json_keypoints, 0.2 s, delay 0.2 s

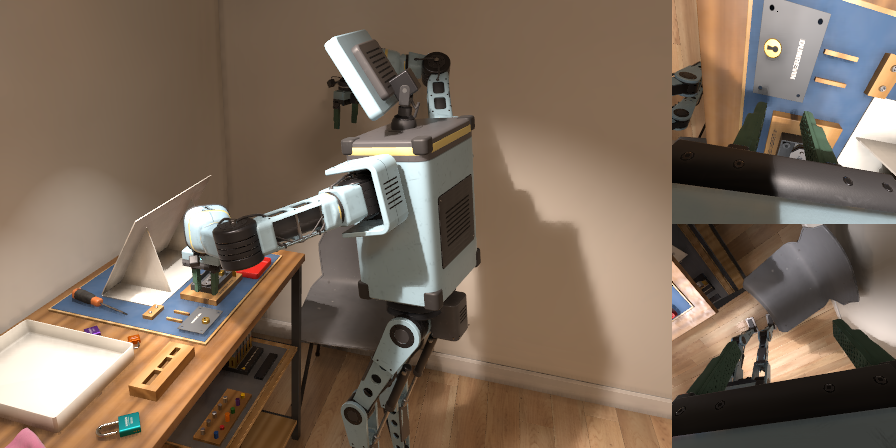R 435 -362 1260, 0 0 -100, 0 -100 0, 110. L 396 417 937, 1 -1 -100, 96 27 1, 41. Base. Camera -604 1348 1728, 48 -78 -40, -84 -54 3
{"right": {"points": [435.4, -362.0, 1379.5, 435.4, -297.0, 1259.5, 435.5, -427.0, 1259.5]}, "left": {"points": [394.4, 417.4, 1057.0, 425.6, 425.0, 937.4, 366.7, 408.3, 936.6]}, "base": [0.0, 0.0, 0.000]}

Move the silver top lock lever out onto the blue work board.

{"right": {"points": [435.6, -362.2, 1379.4, 435.6, -297.0, 1259.5, 435.7, -427.0, 1259.4]}, "left": {"points": [447.8, 351.4, 1061.2, 479.5, 359.5, 941.8, 420.5, 343.2, 940.7]}, "base": [0.0, 0.1, 0.000]}
